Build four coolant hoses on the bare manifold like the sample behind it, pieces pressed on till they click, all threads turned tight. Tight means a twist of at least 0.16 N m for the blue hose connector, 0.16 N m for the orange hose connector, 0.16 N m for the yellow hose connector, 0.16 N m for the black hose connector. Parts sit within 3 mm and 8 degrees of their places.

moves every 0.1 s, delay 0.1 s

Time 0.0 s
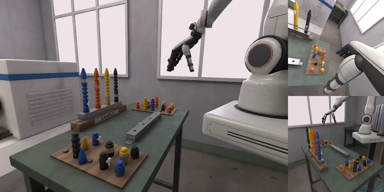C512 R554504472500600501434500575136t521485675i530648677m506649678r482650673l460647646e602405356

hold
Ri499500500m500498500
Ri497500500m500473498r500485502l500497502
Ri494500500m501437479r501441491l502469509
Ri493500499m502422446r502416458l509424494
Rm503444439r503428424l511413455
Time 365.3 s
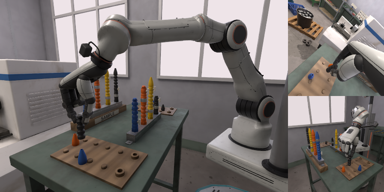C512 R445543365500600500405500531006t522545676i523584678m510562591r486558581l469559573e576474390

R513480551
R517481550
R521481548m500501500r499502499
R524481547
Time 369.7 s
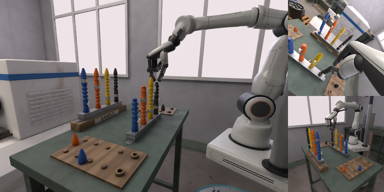C512 R515516440500600501405500531000t521552676i523581678m509562605r486557594l470556584e646459402

Rt500505500i500494500
Rt499505500i500495500
Rt500504500
Rt500504499i501495499r500500499
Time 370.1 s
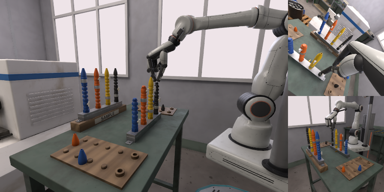C512 R515516440500600501405500531000t521556677i523576679m509562605r486557594l470556585e646459402

Rt501510496i502488496m500500497r500500496l501500497
Rt500504498i501494498m500499495l501501496
Rt500504499r500500496
Rm500500495r500500496l500500496
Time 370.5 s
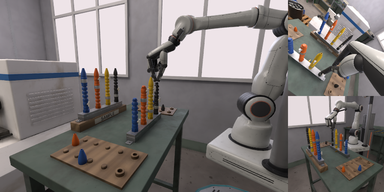C512 R515516440500600501405500531000t521557676i523574678m509561602r486557590l470556581e646459402

R501502499r500501496l500501497
R502505499m500501497
R502507499t500504499i501496499r499501499
R501508500t501507498i502493498
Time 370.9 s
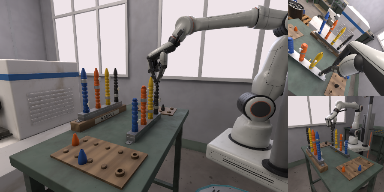C512 R515517439500600501405500531000t521557677i523574678m509562597r486558586l470557578e646459401

R501511500t501513495i502486495m500500499r499501499
R501514500t502519493i503480492m500501497r500501497l500501498
R501518500t502519493m500500496r500501496l500501497
R501520500m500500496r500501496l500501497
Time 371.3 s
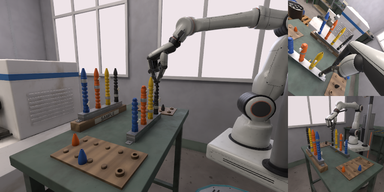C512 R515518439499600501405498531000t521558676i523574678m509563595r486559585l469558577e647459401

R502520500m500500496r500501497l500501497
hold
Rm500501497r500502498l500501498
hold
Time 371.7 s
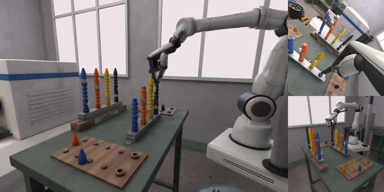C512 R515518439498600501405498531000t521558676i523574678m509563590r486560581l469559573e647459401

R501518500
R501511500
R502502501m500501500r499500499
R503491504t502509496i502491496m500500503r500499502l501499502
R505483510t501492499i499508499m500498510r500500505l502497507
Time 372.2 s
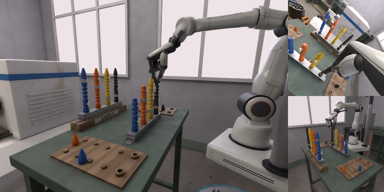C512 R515518439499600501405499531000t521558676i523573678m509563589r486561580l468560573e647459401

R511493524t500480500i497523501m500498509r500497513l501497507
R517513536500500499500t500480501i498521500m500499511
R519529540m500500507l500499502
R517535537m500499505l500500502
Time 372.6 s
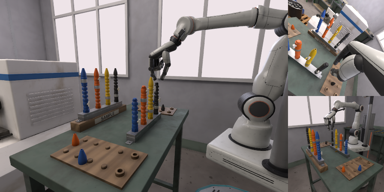C512 R519517449501600500405500531013t521542676i522591678m509562600r486558591l469557580e645459399

R517540535m499500503r500500501l501500502
R516543534l501500502
R515543532500501499500l501500502
R514542529l500500502
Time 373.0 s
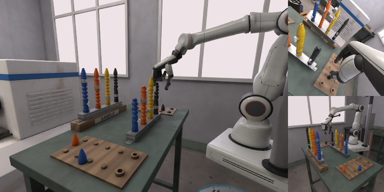C512 R526534464501600500405501531020t521537676i522595678m509561606r486558593l469556582e641458398

R511539523
R507530515l501499502
R504518508l501499501
R502505502
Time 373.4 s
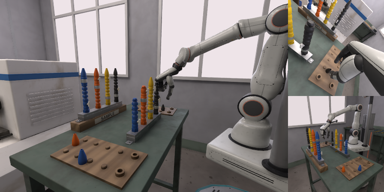C512 R530550475502600499405502532020t521537676i522596678m508562606r486557594l469556584e634457401

hold
hold
hold
hold
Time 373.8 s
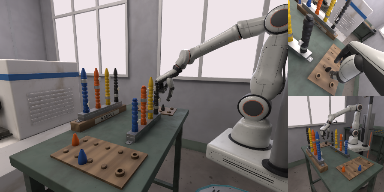C512 R531552475502600500405502532020t521537676i522596678m508562606r486557594l470555584e634457401

R500500499
hold
hold
hold
R500512500500500501500
